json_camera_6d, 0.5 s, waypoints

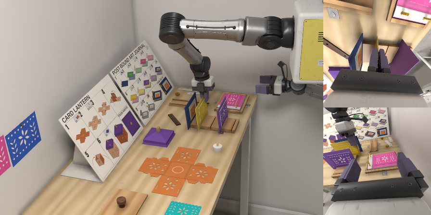R 465 -110 2220, -92 -7 37, 36 -47 81, 94. L 202 -43 2196, 17 88 44, 92 1 -38, 4. Base. Camera 1937, -6 -88 -47
{"right": {"position": [0.465, -0.110, 2.220], "rotation": [-0.122, -0.882, -0.455, 0.360, -0.467, 0.808], "gripper": 0.094}, "left": {"position": [0.202, -0.043, 2.196], "rotation": [0.345, -0.468, 0.814, 0.924, 0.014, -0.383], "gripper": 0.004}, "base": [0.000, 0.000, 0.000]}

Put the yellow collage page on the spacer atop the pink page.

{"right": {"position": [0.464, -0.110, 2.220], "rotation": [-0.122, -0.882, -0.456, 0.360, -0.467, 0.808], "gripper": 0.094}, "left": {"position": [0.233, -0.213, 2.245], "rotation": [0.356, -0.476, 0.804, 0.896, -0.071, -0.439], "gripper": 0.000}, "base": [0.000, 0.000, 0.000]}
